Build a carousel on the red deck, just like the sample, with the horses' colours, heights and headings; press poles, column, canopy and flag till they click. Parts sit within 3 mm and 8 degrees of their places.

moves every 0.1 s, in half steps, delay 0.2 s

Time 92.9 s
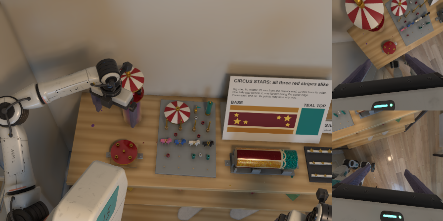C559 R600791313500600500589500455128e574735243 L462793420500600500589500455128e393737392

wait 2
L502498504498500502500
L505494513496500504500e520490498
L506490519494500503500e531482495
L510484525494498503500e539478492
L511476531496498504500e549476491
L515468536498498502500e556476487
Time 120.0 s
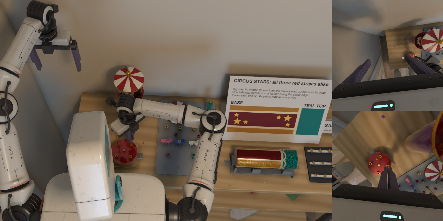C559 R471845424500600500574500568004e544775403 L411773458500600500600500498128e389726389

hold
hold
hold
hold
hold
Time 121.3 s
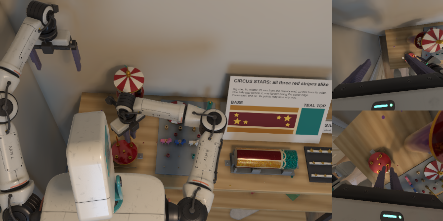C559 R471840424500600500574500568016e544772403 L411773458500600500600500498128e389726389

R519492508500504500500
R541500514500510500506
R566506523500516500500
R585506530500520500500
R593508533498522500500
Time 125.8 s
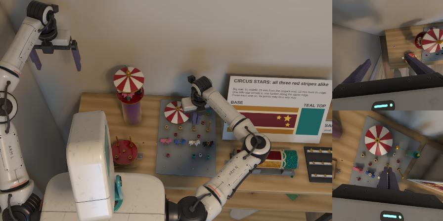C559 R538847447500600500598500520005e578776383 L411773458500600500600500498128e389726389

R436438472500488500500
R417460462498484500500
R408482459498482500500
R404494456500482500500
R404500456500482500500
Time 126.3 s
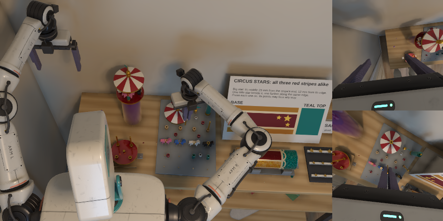C559 R522831439500600500595500530005e574770386 L411773458500600500600500498128e389725389

R406500457498482502500e459494530
R406500457498482502500e453490532
R406500457500482500500
R404502456500482500500
R404500456500482502500
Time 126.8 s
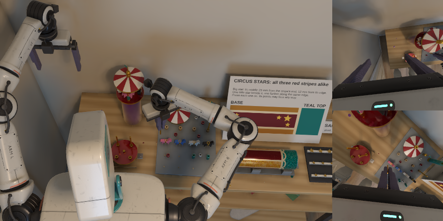C559 R496831428501600500589499546005e561768395 L411773458500600500600500498128e389725389

R404502456500482502500
R406506457500482502500
R408512459500482502500
R415520462500484502500
R434526471500488500500
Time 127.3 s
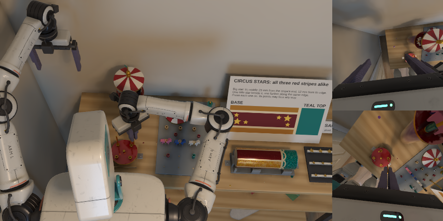C559 R470832416500600500580499561005e541768403 L411773458500600500600500498128e388725389

R458530482500492500500
R479528490500496502500
R494524497500498502500
R500516500
R500510500
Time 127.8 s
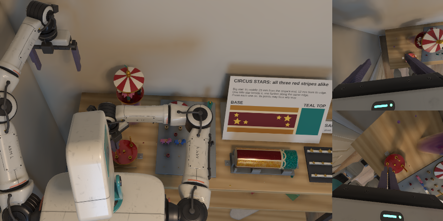C559 R457839410500600500574500567005e532772405 L411773458500600500600500498128e388725389

R500504500
hold
hold
R502506500
R502512500
R500514500
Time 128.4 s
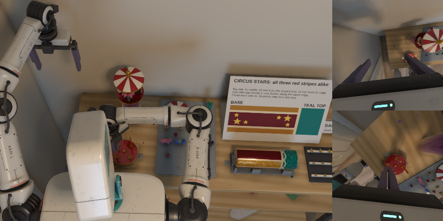C559 R457841410500600500574500567005e532773405 L411773458500600500600500498128e388725389

R498514500
R498516500
R500516500
R502516502
R504516502
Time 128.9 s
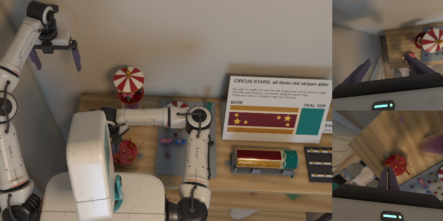C559 R457845410500600500574500567005e532775405 L411773458500600500600500498128e388725389

R504520502
R504524504
R504524502
R504518502
R504502500
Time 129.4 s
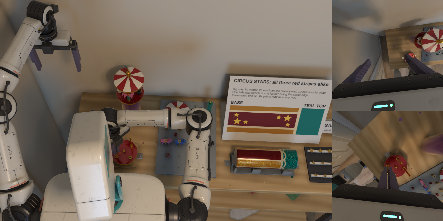C559 R457846410499600500574500567005e532776405 L411773458500600500600500498128e388725389

R502488500
R500484498
hold
hold
hold
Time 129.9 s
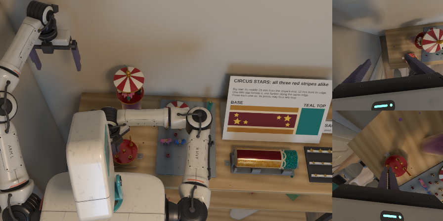C559 R457845410500600500574500567005e532775405 L411773458500600500600500498128e388725389

hold
R500506500
R500512500500500500511
R500510500
hold
hold
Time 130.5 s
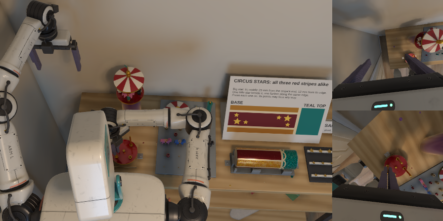C559 R457846410500600500574500567005e532776405 L411773458500600500600500498128e388725389

hold
hold
R500492500
R500482500
R500464500
R500452500
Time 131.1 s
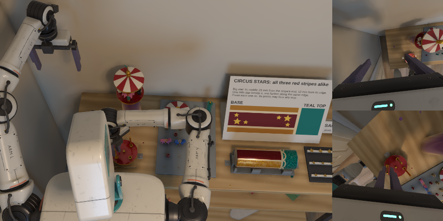C559 R457845410500600500574500567016e532774405 L411773458500600500600500498128e388725389

R500460500
R504476500
R514490505500506500500
R531498513500514500506e529490495
R560504522500526500500
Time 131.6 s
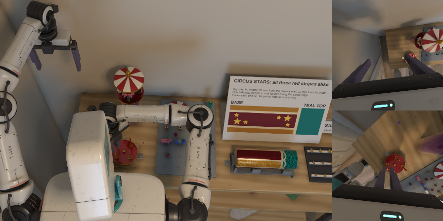C559 R458836411500600500574500567016e533770405 L411773458500600500600500498128e388725389

R585506532500536500500
R601508538500544500500
R605508538498546500500
R607508539498546498500
R609508539500546498500
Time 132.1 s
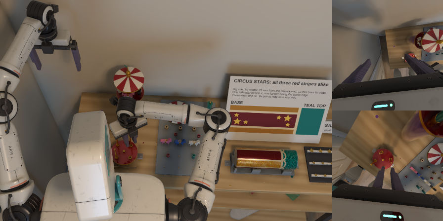C559 R478837418499600500591500541022e554770399 L411773458500600500600500498128e389726389

R609508541500548498500
R607506541500548500500
R607506541500546500500
R607506541500546498500
R609508541500546498500e538498466
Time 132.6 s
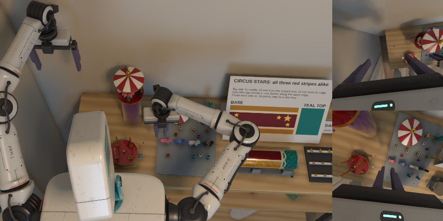C559 R508839429499600500600501497022e573773387 L411773458500600500600500498128e389726389

R609508541500546498500e533496467
R607506541500546498500
R605508538500546500500
R597508536502544500500
R585508532502536498500
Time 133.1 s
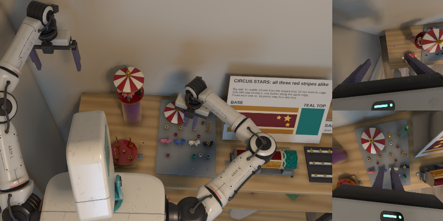C559 R537841440500600499589500455022e582773378 L411773458500600500600500498128e388725389

R556506522500524498500
R529506511500512498500
R510504505
hold
hold
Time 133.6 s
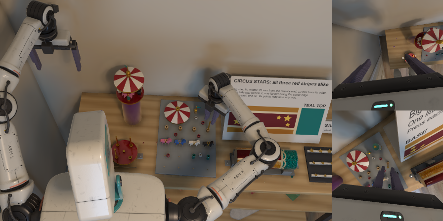C559 R553843445500600499576500434022e583774377 L411773458500600500600500498128e388725389

hold
R500502500500502500500
R500506500
R500520500
R500532502
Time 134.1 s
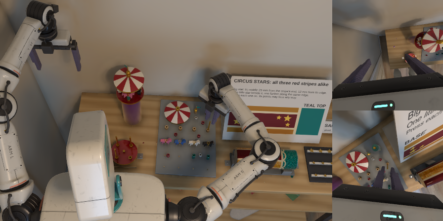C559 R553843446500600500575500434022e583774377 L411773458500600500600500498128e388725389

R500538500
R500536500
R500526500
R500514500
R500506500
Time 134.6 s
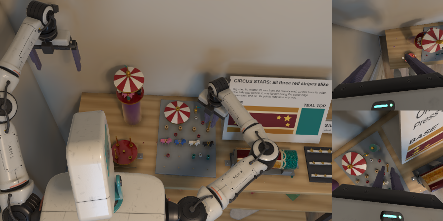C559 R553852446500600499575499434022e583778377 L411773458500600500600500498128e388725389

R500502500
hold
R500500500500500500478
hold
hold
hold
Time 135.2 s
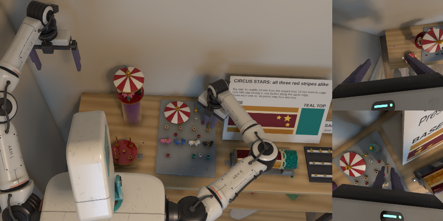C559 R553853446500600500575500434022e583778377 L411773458500600500600500498128e388725389

hold
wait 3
R500494500
R500486500
R500470500
R496454498
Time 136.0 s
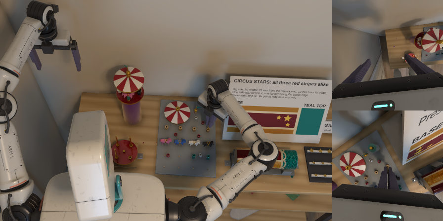C559 R553852446500600500575500434004e583777377 L411773458500600500600500498128e388725389

R479450490
R460456482
R434472471500502500500e493482507
R415488464
R408496459500504500500
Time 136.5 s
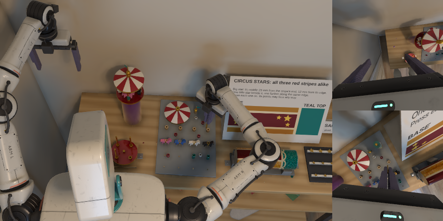C559 R547841443500600500575500434004e583773377 L411773458500600500600500498128e389726389

R406498459
R404500456498502502500
R404502456498504502500
R404502456
R404500458500502502500
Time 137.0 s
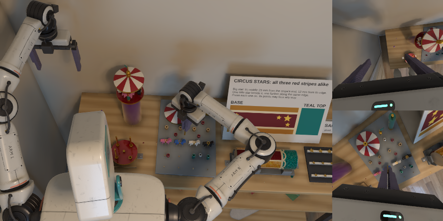C559 R522840432501600500573500431004e577772383 L411773458500600500600500498128e389726389

R406500459500504502500e456492536
R406500457
R404500456500502500500
R404500458500504502500
R406500459
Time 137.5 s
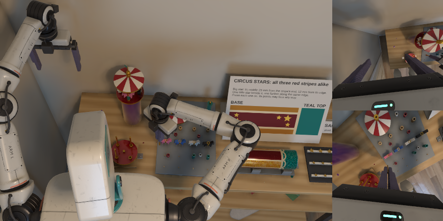C559 R495840420501600500571500429004e563771394 L411773458500600500600500498128e389726389

R411500461500502502500
R431500469500502500500
R452500479
R475500489
hold
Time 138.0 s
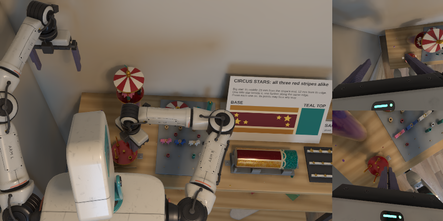C559 R473841410501600500569500427004e546771402 L411773458500600500600500498128e389726389

hold
R500500500
hold
hold
R502506500
R502512500
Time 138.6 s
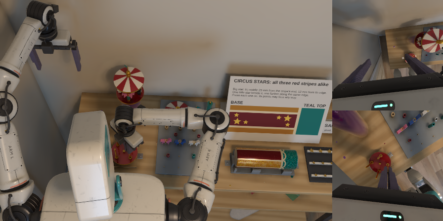C559 R471841410500600500569500427004e546771402 L411773458500600500600500498128e389726389

R502516500
R500516500
R500516500
R500516502
R500514502
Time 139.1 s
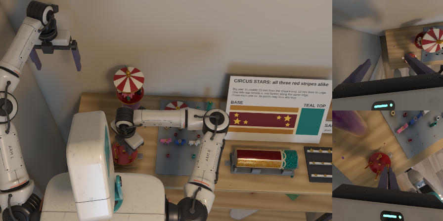C559 R471844410500600500569500427004e546773402 L411773458500600500600500498128e389726389

R498514502
R498520502
R498526504
R498524504
R498516504
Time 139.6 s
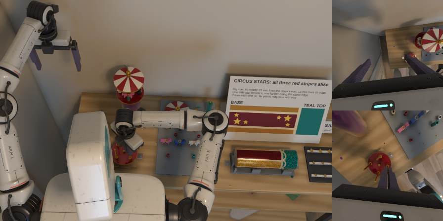C559 R471846410501600500569499427005e545775402 L411773458500600500600500498128e389726389

R500500502
R502486500
R502484498
hold
R500496500
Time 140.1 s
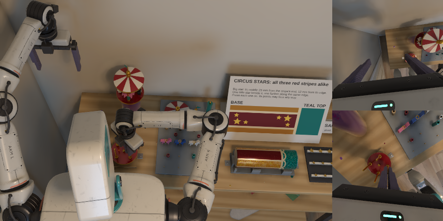C559 R471845410500600500569500428005e546774402 L411773458500600500600500498128e389726389

hold
hold
hold
R500506500
R500510500500500500511
R500508500
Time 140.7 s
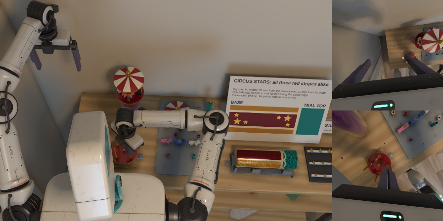C559 R471845410500600500569500427005e546774402 L411773458500600500600500498128e389726389

hold
hold
hold
hold
hold
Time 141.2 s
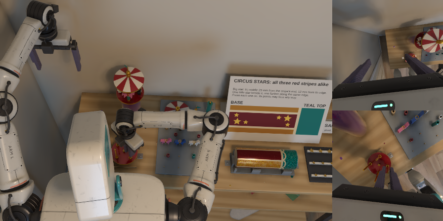C559 R471846410500600500569500427016e546774402 L411773458500600500600500498128e389726389

hold
R500492500
R500482500
R500464500
R500452500
R500462500
R506478501e508482497
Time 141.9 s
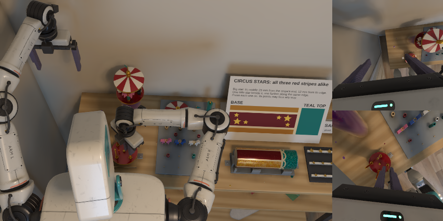C559 R471839410500600500569500428016e546771402 L411773458500600500600500498128e389726389

R524492500
R546500503500502500510
R576508505
R598514508500502500500
R610524509
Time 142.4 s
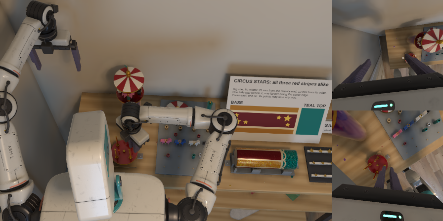C559 R481837410500600500568500427016e555769398 L411773458500600500600500498128e389725389

R612532507
R612536507498502500500
R610538509
R610538509500502498500e567510430
R610538507e557506427
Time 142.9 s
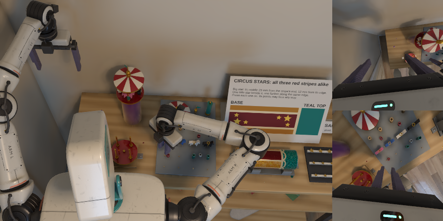C559 R511845412499600500567501426026e580775381 L411773458500600500600500498128e388725389

R600536508500502498500
R584538506
R554534503
R528530503
R510518503
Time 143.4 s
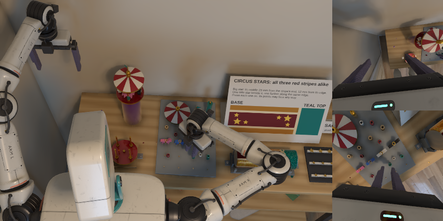C559 R535855414499600500566500425026e591778365 L411773458500600500600500498128e389726389

R502510500
hold
hold
hold
R498504500
R498510500
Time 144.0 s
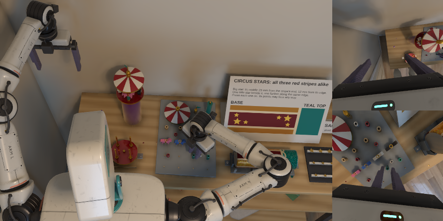C559 R536858414500600500566500425026e591778364 L411773458500600500600500498128e389726389

R500524500
R500534500
R500530500
R500518500
hold
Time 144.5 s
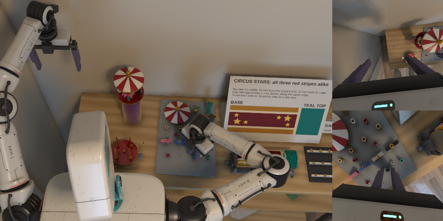C559 R536864414500600500566500425026e591781365 L411773458500600500600500498128e389726389

R500502500
hold
R500500500500502500474
hold
hold
hold
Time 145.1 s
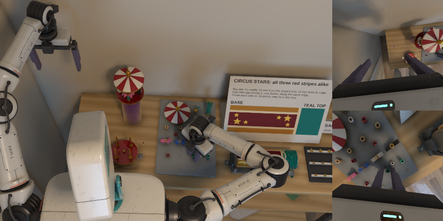C559 R536865414500600500566500424026e591781365 L411773458500600500600500498128e389726389

hold
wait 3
R500494500
R500484500
R498460500
R496438500
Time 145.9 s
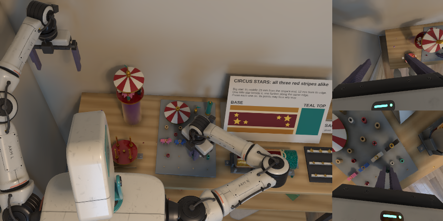C559 R536864414500600500566500425013e591780365 L411773458500600500600500498128e389726389

R480420500
R456414498e488468525 Le498500500
R430414495e473466546
R412420493e460466560
R402442492e447472569
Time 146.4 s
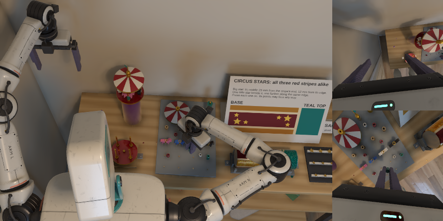C559 R527843414500600500566500424013e588773370 L411773458500600500600500498128e388726389

R398466492e439480570
R396484492e433486568
R396494492
R398500492
R398502494
